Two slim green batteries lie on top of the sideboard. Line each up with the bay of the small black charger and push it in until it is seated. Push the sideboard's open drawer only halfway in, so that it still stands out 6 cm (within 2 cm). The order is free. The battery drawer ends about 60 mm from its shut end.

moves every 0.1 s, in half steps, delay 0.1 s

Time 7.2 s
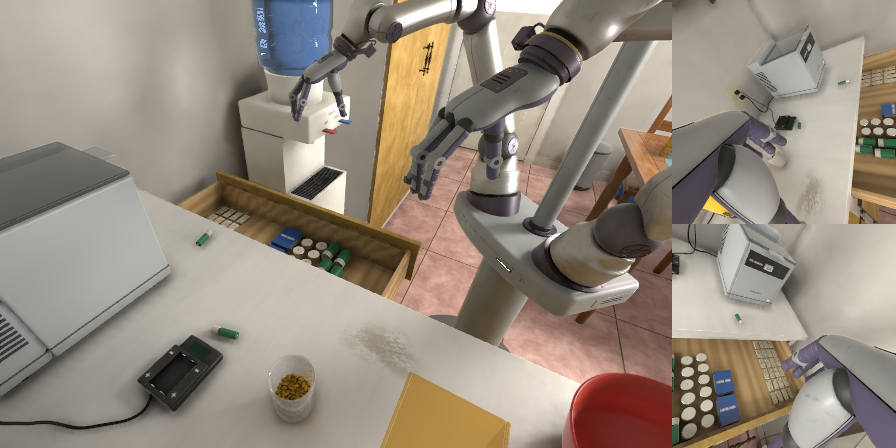C538 R490572460500600500404499473106t516488636i528615637m506616638r482616634 L544554350500600500597500525106t517512636i528385637m505384638r482384634

hold
R505512502499498503500
R511532507498492507500
R519556512497486510500
R526574514496480512500
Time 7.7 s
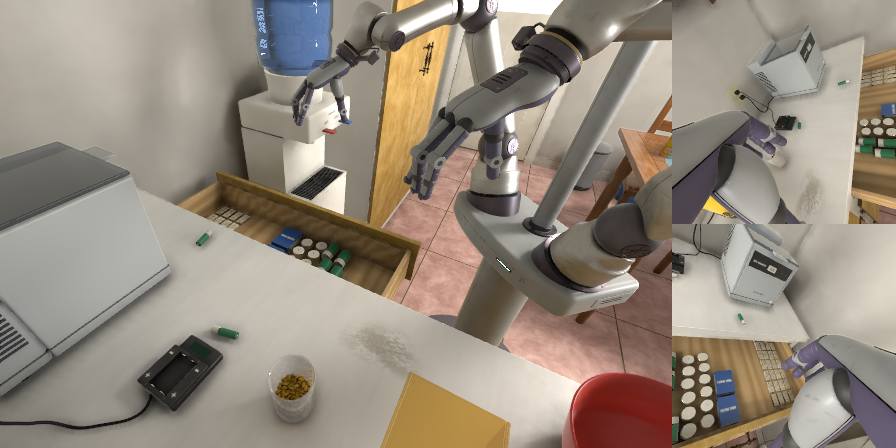C538 R492578461495600498405495468106t516488636i528615637m506616638r482616634 L544554350500600500597500525106t517512636i528385637m505384638r482384634

R532586516494478513500
R534592517492476514500
R534592517492474512500
R533592515491472510500
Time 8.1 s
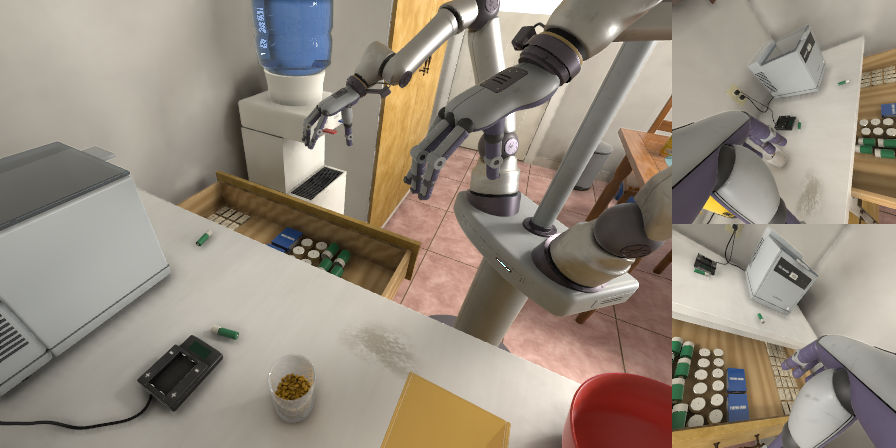C538 R499598465486599492414484452106t516488636i528615637m506616638r482616634 L544554350500600500597500525106t517512636i528385637m505384638r482384634

R533594515491472510500
R532592516491472510500
R532592516491472510500
R533594515491474510500
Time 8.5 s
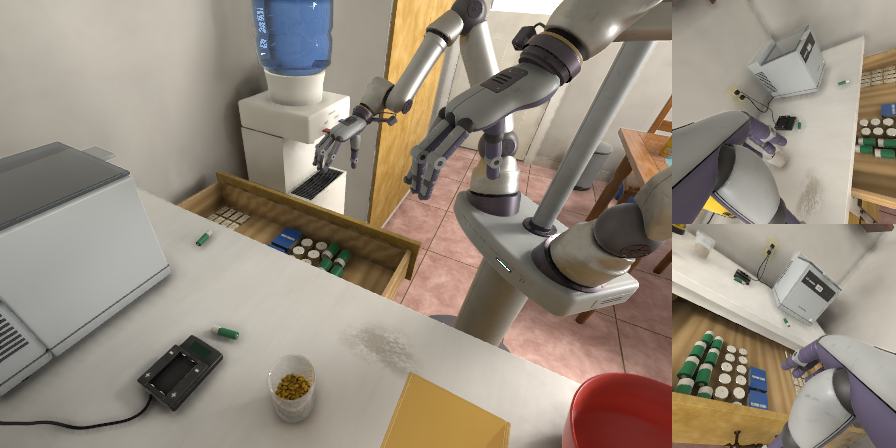C538 R506618468481597481428474436106t516488636i528615637m506616638r482616634 L544554350500600500597500525106t517512636i528385637m506384638r482384634

R533592515493474509500
R532592516493474511500
R532596518493476511500
R530596517495478510500
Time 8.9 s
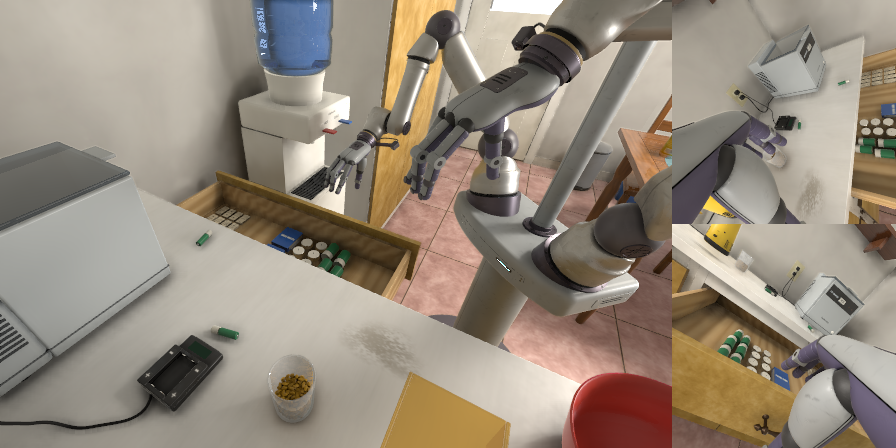C538 R514638471477593472444464426106t516488636i528615637m506616638r482616634 L544554350500600500597500525106t517512636i528385637m505384638r482384634

R520590507496480506500
R507588497494482502500
R499572492496488500500
R495552491497492497500
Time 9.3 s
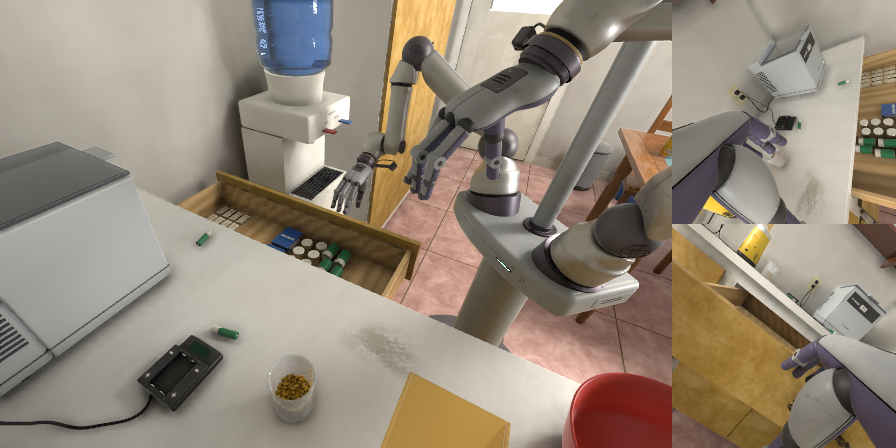C538 R516657471479592466455460420106t516488636i528615637m506616638r482616634 L544554350500600500597500525106t517512636i528385637m505384638r482384634

R496526495497496497500
R497510499
hold
hold
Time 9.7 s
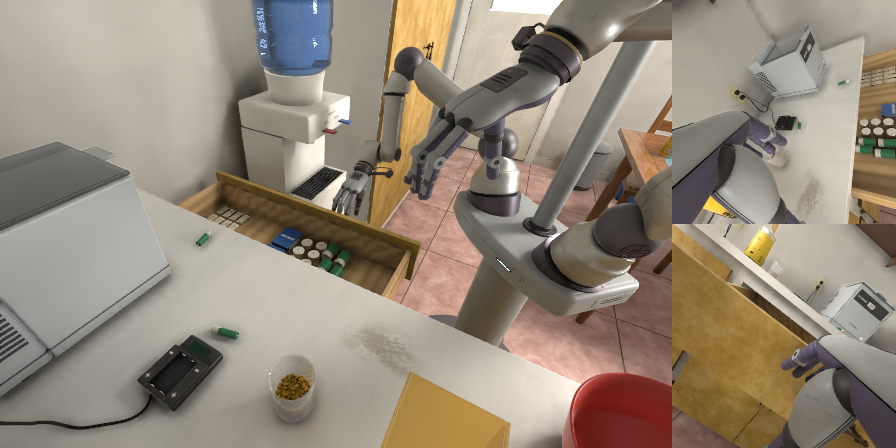C538 R516660470480591464456459420106t516488636i528615637m506616638r482616634 L544554350500600500597500525106t517512636i528385637m505384638r482384634

R499500498
R494500489
R488500479
R486500473
R484500470
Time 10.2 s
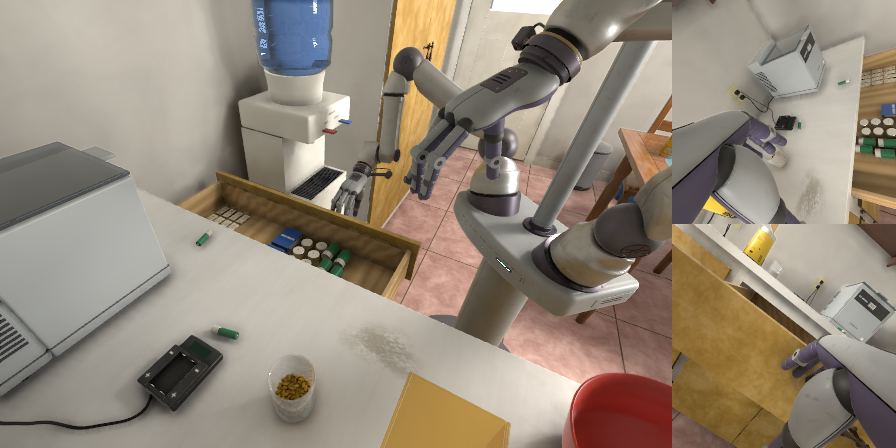C538 R514660467480591464455459420106t516488636i528615637m505616638r482616634 L544554350500600500597500525106t517512636i528385637m506384638r482384634

R479500461498500501500
R472502449497498503500i500503499
R465502436497500503500i500504499m500503500
R462502427496500501500i500505499r500502499
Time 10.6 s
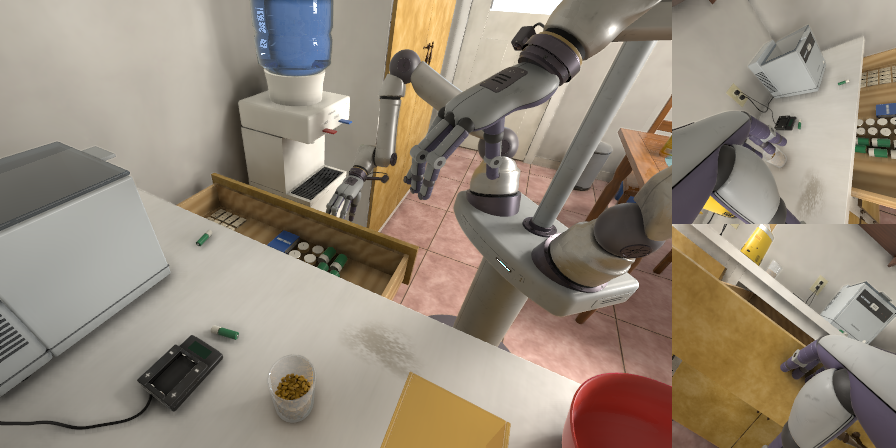C538 R509660459479590463456457421106t516488636i528612638m506613638r483614634 L544554350500600500597500525106t517512636i528385637m506384638r482384634

R459504426496500501500m500504499r500503499
R459504424495498504500i501506498m500504499
R458502422495498504500m500504499
R458502422495500504500i501506498m500504499
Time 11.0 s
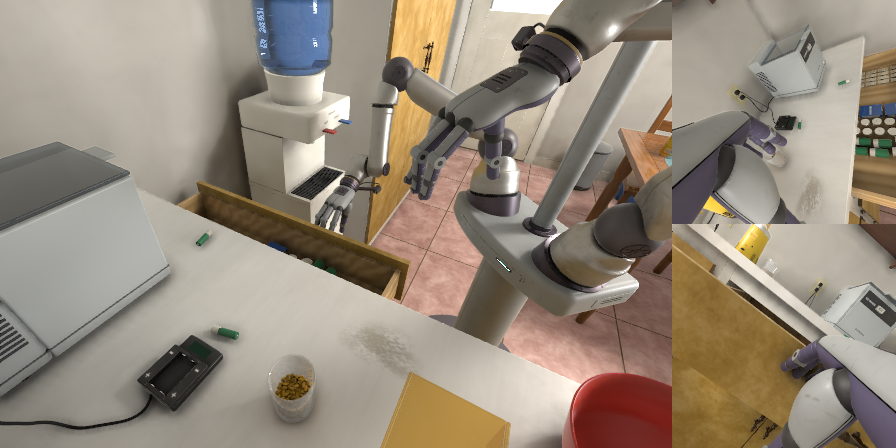C538 R500661443478589460457454422106t517488636i528613638m505614638r482616634 L544554350500600500597500525106t517512636i528385637m505384638r482384634

R460500421495500504500r500502500
R460500423495500504500i501507498m500505500
R461500425495500504500m500505500
R463500429495498504500
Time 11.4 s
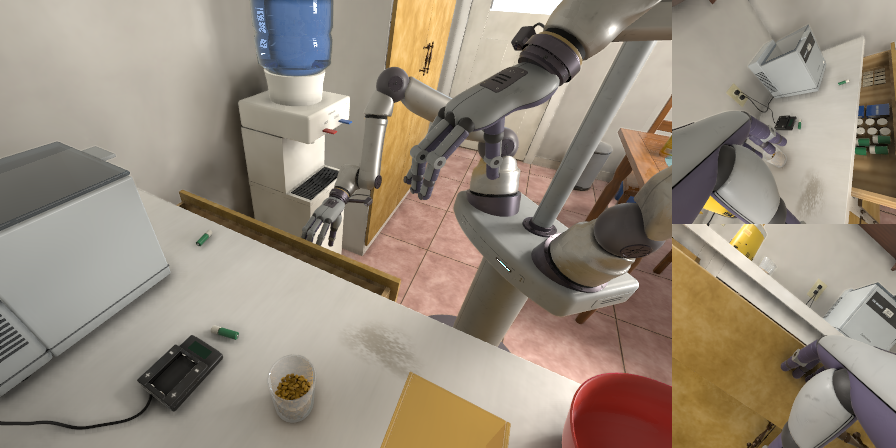C538 R492662427476587457457451424106t517488636i528614638m505615638r482616634 L544554350500600500597500525106t517512636i528385637m505384638r482384634

R467500440495498504500i501506498r500499500
R472500449m500504499
R480500463496500501500
R486500473
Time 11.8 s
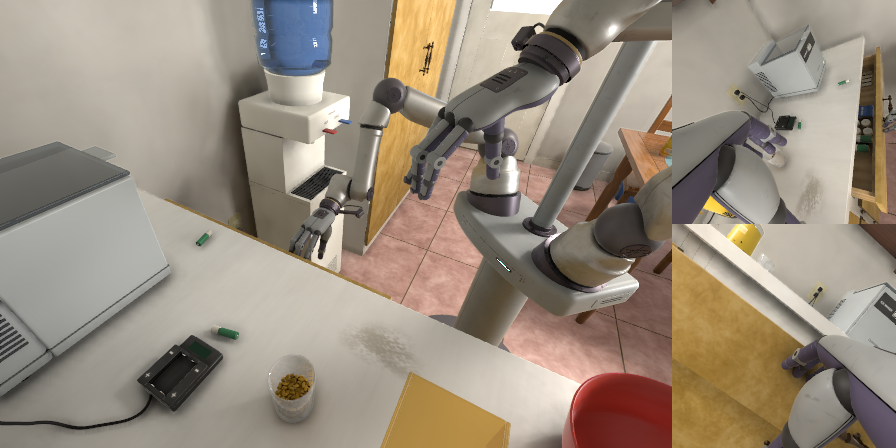C538 R485662415475585454459448425106t517488636i529616637m505616638r482616634 L544554350500600500597500525106t517512636i528385637m506384638r482384634

R492498484
Ri500503499
hold
Rm500502499
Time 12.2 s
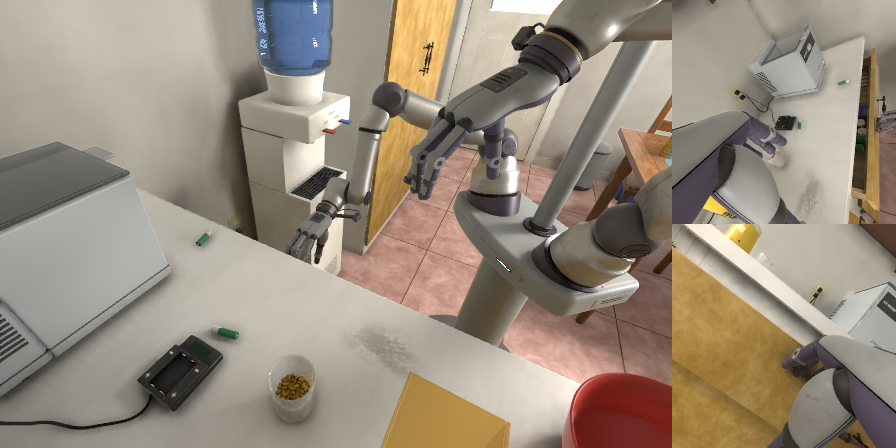C538 R484662412475585454459447426106t517488636i529617637m505617638r482616634 L544554350500600500597500525106t517512636i528385637m505384638r482384634

R501496502i500502499
R507486514
R516474530m500501500
R524460547i500498501m500498501
R530450557i500497501m500497501
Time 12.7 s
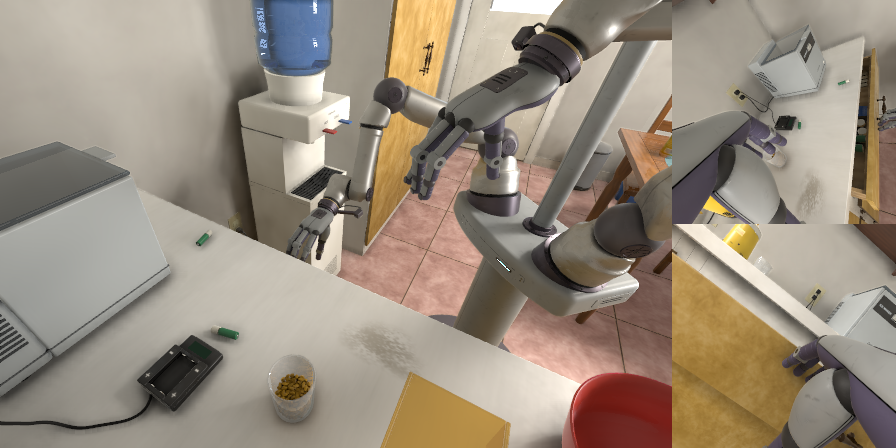C538 R486658417475585454459447426106t517488636i529618636m506619637r482616634 L544554350500600500597500525106t517512636i528385637m505384638r482384634

R534448562500500500500i500497501
R532452556
R522462543
R515474529
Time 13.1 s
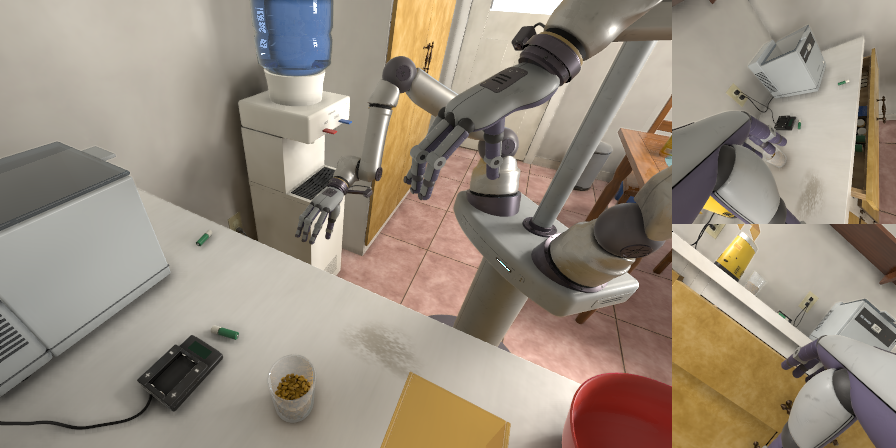C538 R493647429474585454459447426106t517488636i528615637m505616638r482616634 L544554350500600500597500525106t517512636i528385637m505384638r482384634

R508488516
hold
hold
hold
hold
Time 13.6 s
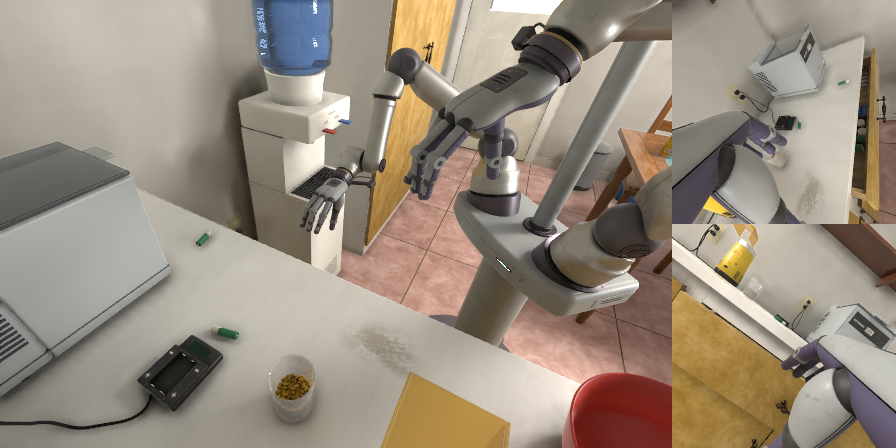C538 R494645432474585453459447426106t517488636i528615637m506616638r482616634 L544554350500600500597500525106t517512636i528385637m505384638r482384634

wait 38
Lt507495502i501495498m500498500
Lt535473502i502486494m500486498r499494498
Lt559437488i503469482m500468491r498481493
Lt553408464i504463472m500456480r497468484
Lt526419459i504468471m500459474r497467479
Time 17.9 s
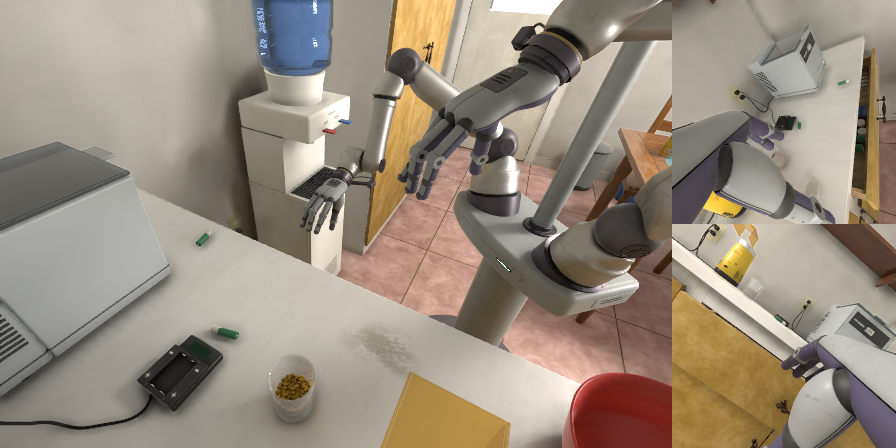C538 R494645432474585453459447426106t517488636i528615637m506616638r482616634 L544554350500600500597500525094t565473633i531363626m506362633r481372630

Lt500449470m500473477r497472476
Lt493480488r498483482
Lt494493497r499491490
Lt498497498
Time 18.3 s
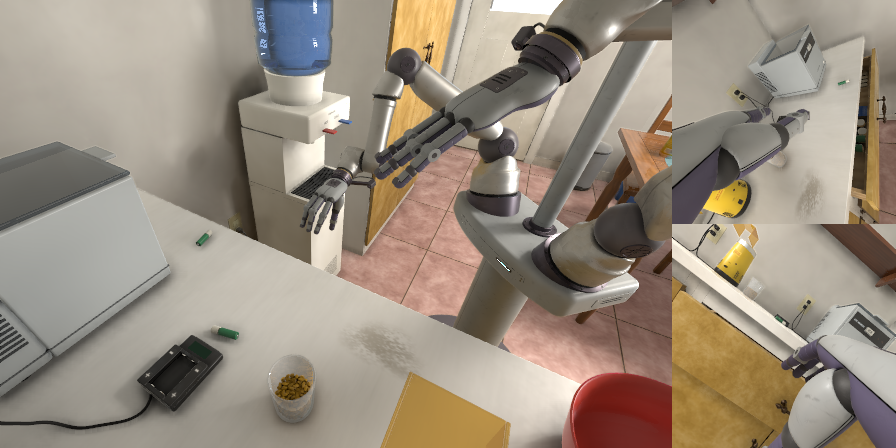C538 R494645432474585453459447426106t517488636i528615637m505616638r482616634 L544554350500600500597500525057t577406597i534339602m505327608r478338604

hold
hold
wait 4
L496502500r500501501
L480514499497494497500i499505507m500506507r501506507
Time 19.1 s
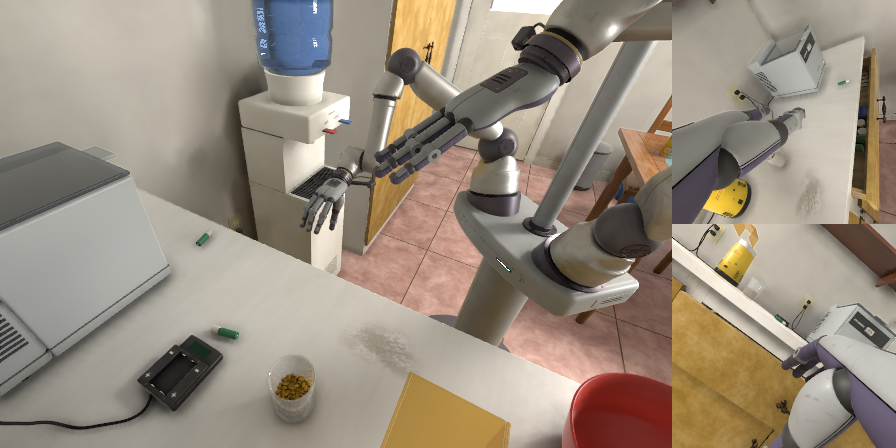C538 R494645432474585453459447426106t517488636i528615637m505616638r482616634 L544554350500600500597500525055t576404595i534338602m505327607r477336602

L461528498495488493500i499504505m500505506r500504506
R500500500 L437544498493482492500m500504505r501505506
L425556498490478491500i500503503m500506506r501505506
L420564498488478492500i500503503m500506506
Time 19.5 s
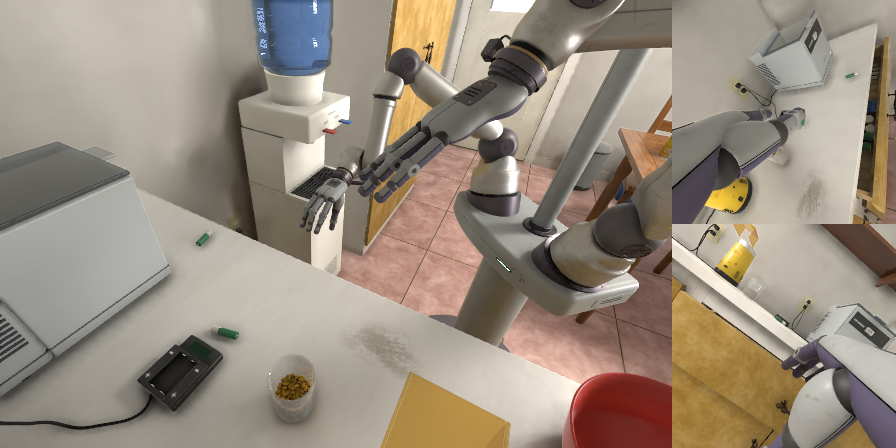C538 R494645432474585454459447426106t517488636i528615637m505616638r482616634 L534561349506600496593496535051t576404595i533342607m506332613r478342609

L420564498488478496500i500503504m500506506r501505505
L420564498489478498500i499505505m500507507r501505504
L421566495489478500500i499505505m500507507r501505504
L423566495488480502500m500507506r501506505
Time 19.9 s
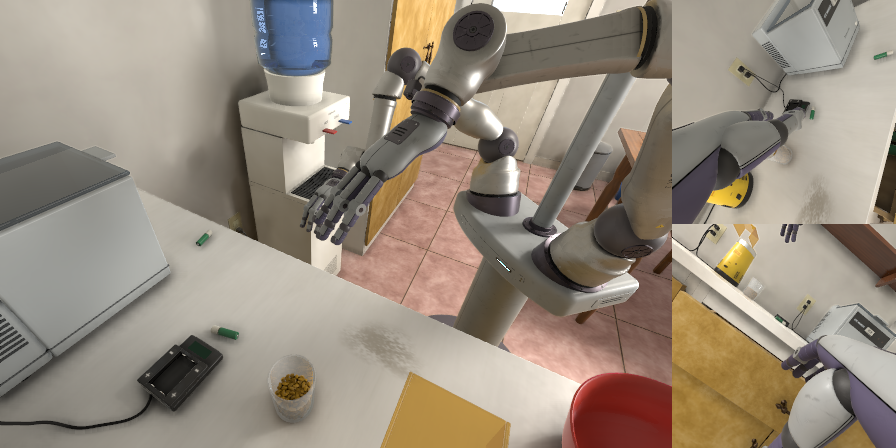C538 R494645432474585454459447426106t517488636i528615637m505616638r482616634 L516575348511599490586496551044t576404595i533347613m505341622r479349616

L424566497489480504500i499505505m500508506r501508507
L423568495488480507500i499505505m500509506r501509508
L427568493488482509500i499505504m500512508r501511508
L428568495490482512500i499505504m500512508r501510507
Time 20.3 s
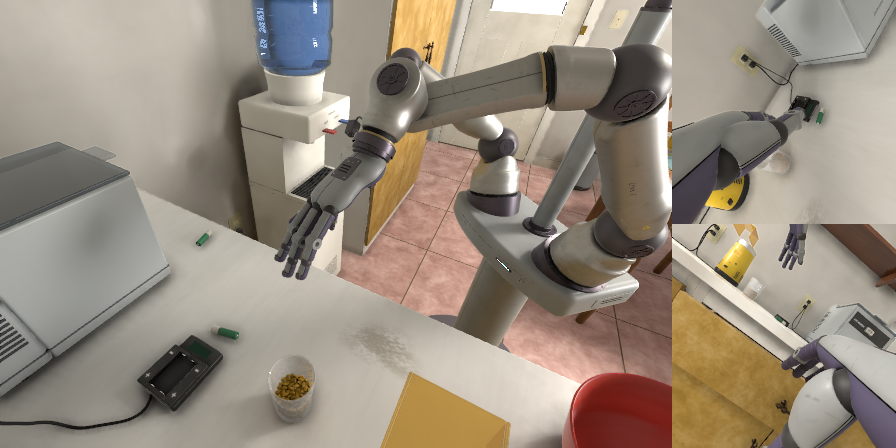C538 R494645432474585454459447426106t517488636i528615637m505616638r482616634 L500590347510598483577503564035t576404595i532353618m505351630r480358624

L427566493490482514500i499506504m500513507r501510505
L429566493489482515500i499509506m500512506r501510505
L429568493490482519500i499510506m500510504r501510504
L429568493491482522500i499510506r501509504
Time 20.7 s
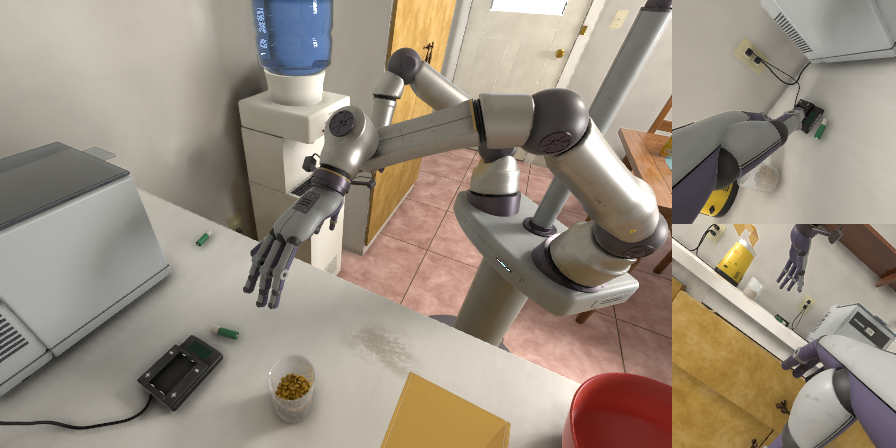C538 R494645432474585454459447426106t517488636i528615637m506616638r482616634 L483605345503597476566516574023t576404595i531362624m505366639r481371631

L430568490491482522500i499511506
L435564492492482524500i499511505
L442558494493484526500t499499500i500501500m500502501
L457544495493488522500t497497499i500503501m500505502r500503501
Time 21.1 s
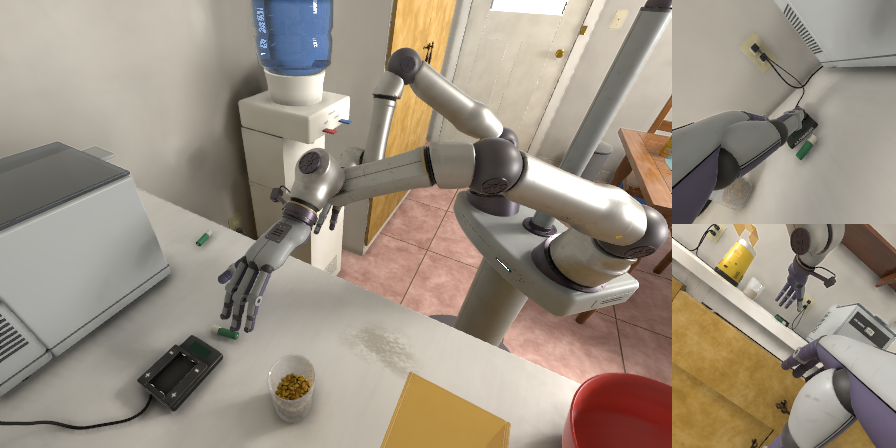C538 R495645432474585454459447426106t517488636i528615637m506616638r482616634 L468619343490595471551530581015t576404595i530375631m505371640r482378634

L475528497497492514500t500499500i500503501m500499500r500500499
L487514499499496509500t501500500m500498499r500499500
hold
hold
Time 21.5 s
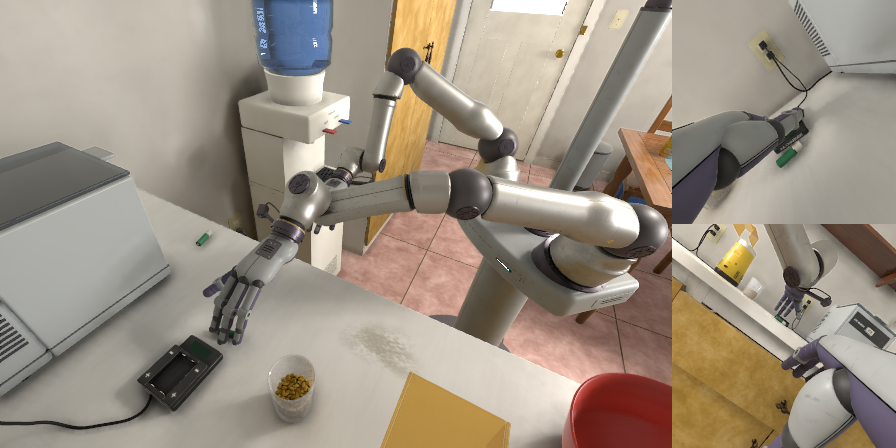C538 R495645432474585453459447426106t517488636i528615637m505616638r482616634 L463625342483593468543536583012t576403595i529378632m506371641r482378634

hold
hold
hold
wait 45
L496504500498498501500
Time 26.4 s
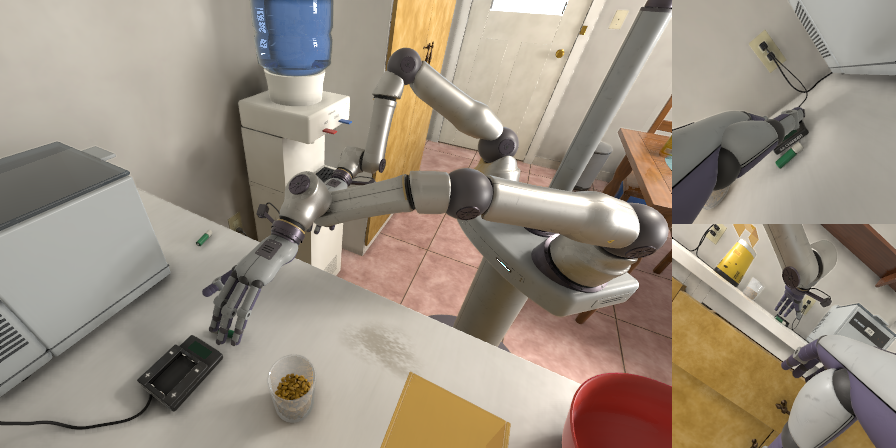C538 R494645432474585453459447426106t517488636i528615637m505616638r482616634 L463625342483593468543536583012t576403595i529378632m505370640r482378634

L493508498497496503500
L495512498497494503500
L499510496496494501500
L502512499496496501500
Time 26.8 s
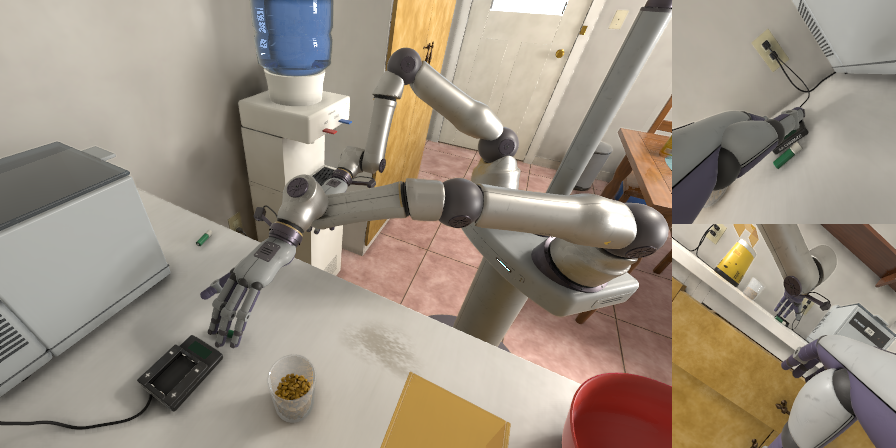C538 R494645432474585453459447426106t517488636i528615637m505616638r482616634 L462627341483592465540539583012t576403595i529378632m505370640r482378634

L502512499
L501510497498498501500
L500514500498498501500
L499512498498496501500
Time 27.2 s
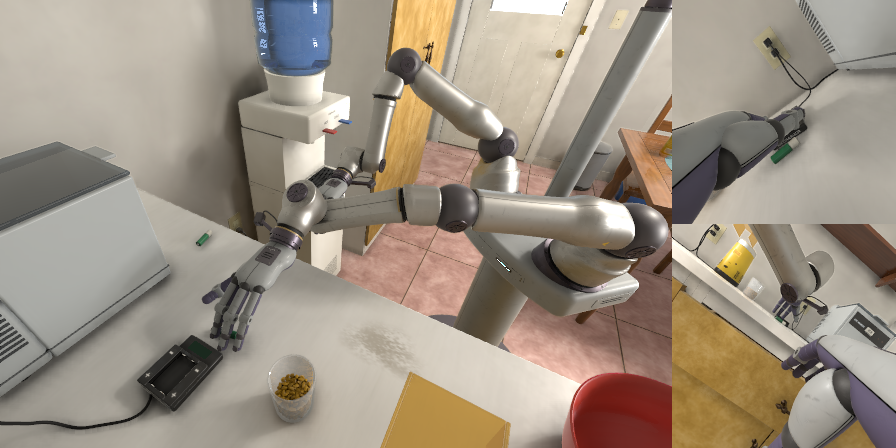C538 R494645432474585453459447426106t517488636i528615637m506616638r482616634 L462629341483592464538540583012t576403595i529378632m505370640r482378634

L501512497498496501500
L500514500
L499498498500500500500m500503501
L499494498m500504502
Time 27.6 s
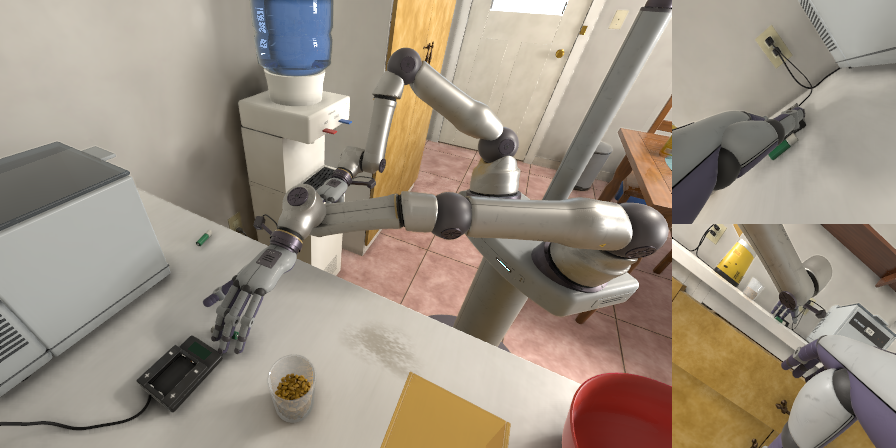C538 R494645432474585453459447426106t517488636i528615637m506616638r482616634 L462631341482591462536542583014t576403595i529378632m505367639r482378634

L500496500
hold
hold
Lm500501500
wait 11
Lm500501501
hold
hold
hold
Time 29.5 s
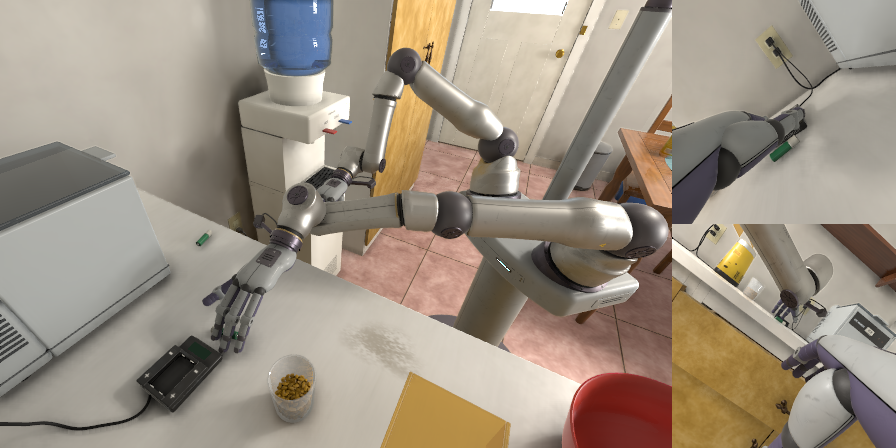C538 R494645432474585453459447426106t517488636i528615637m505616638r482616634 L462630341482591462537541583012t576403595i529378632m505371641r482378634

Lm500501500
hold
hold
hold
Lm500499500
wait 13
L501502504
L505502507502498499500
L505504507501498497500
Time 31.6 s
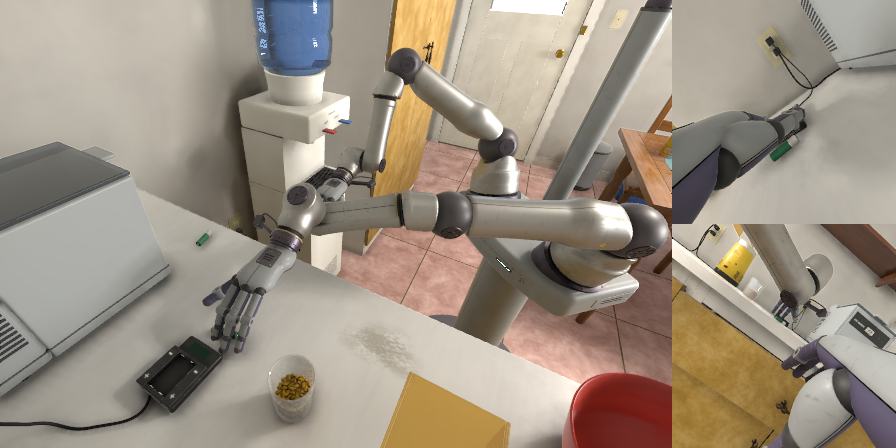C538 R494645432474585453459447426106t517488636i528615637m505616638r482616634 L462630341483591463536541584012t576403595i529378632m505371641r482378634

L504506505
L503510503
L501512502
L501512502
